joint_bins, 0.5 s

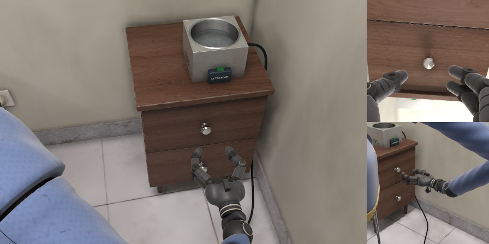R joints -6 65 -45 100 23 32 -42, 612 -352 469, 71 70 -1, -70 71 -1, 72, tips 0 -48 177, 15 47 178, -15 46 178. Torso joints 454. Camera -13 -664 1395, 55 37 -75, 57 -82 1

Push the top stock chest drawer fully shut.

119 134 130 128 137 134 132 121 128 128 128 128 128 128 128 128 128 128
